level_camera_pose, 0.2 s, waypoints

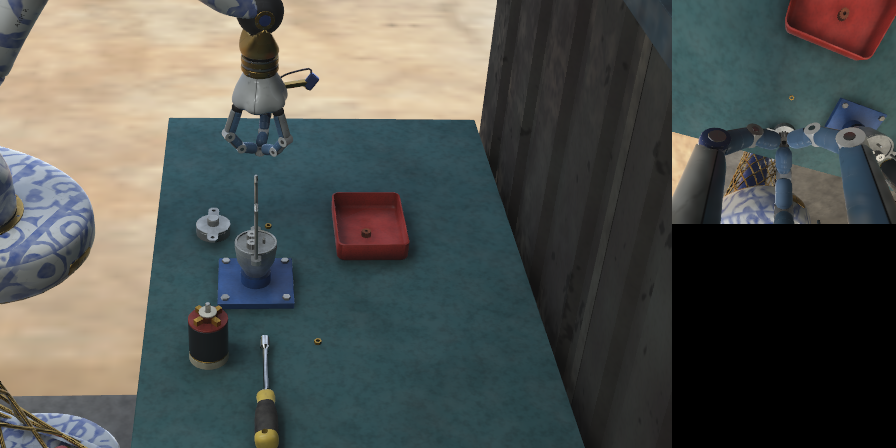R -84 966 1603, 1 100 1, -12 1 -99, 10, tips 0 -13 131, 12 6 132, -11 6 132. Base. Camera 1113, 3 57 82, 100 -4 0
R479741651501600501488501401010t500500500i500500500m500500500 B500500500

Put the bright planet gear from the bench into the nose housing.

R480732641500600500479500402000t500505496i492496494m508496494
